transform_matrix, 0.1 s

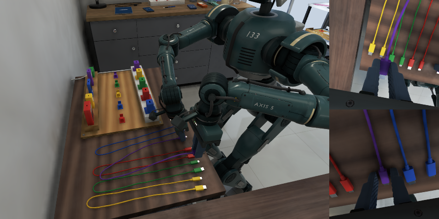R 425 114 3, -22 4 -98, -17 -99 0, 21. L 482 303 140, 9 -2 -100, -18 -98 0, 15. Base. Camera 738 636 614, -33 -71 -62, -91 42 0
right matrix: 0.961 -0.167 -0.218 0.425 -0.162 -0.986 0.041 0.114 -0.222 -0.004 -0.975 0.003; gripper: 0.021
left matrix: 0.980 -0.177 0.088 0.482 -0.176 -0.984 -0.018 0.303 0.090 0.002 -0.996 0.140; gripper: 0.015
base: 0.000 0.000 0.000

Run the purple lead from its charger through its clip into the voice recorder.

right matrix: 0.961 -0.167 -0.218 0.425 -0.162 -0.986 0.041 0.114 -0.222 -0.004 -0.975 0.002
left gripper: 0.000
